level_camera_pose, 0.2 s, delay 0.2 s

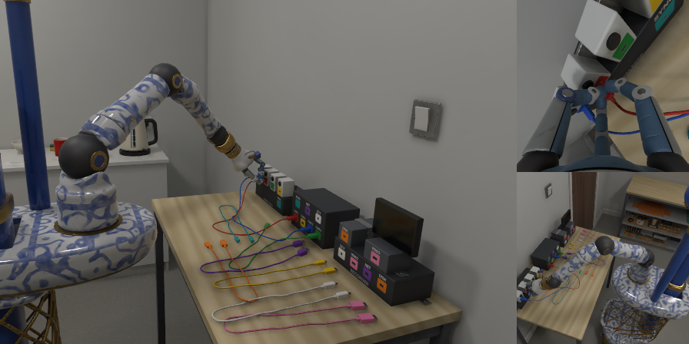R 29 453 1512, 66 71 26, -65 71 -27, 2, tips 0 -2 140, 12 4 144, -11 4 144. Base. Camera 547, 1 27 96, 100 -4 0
R507613628566571526435571473002t500500500i500500500m500500500 B500500500

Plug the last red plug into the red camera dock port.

R508614628566570526435571473000t500501499i492496496m508497496
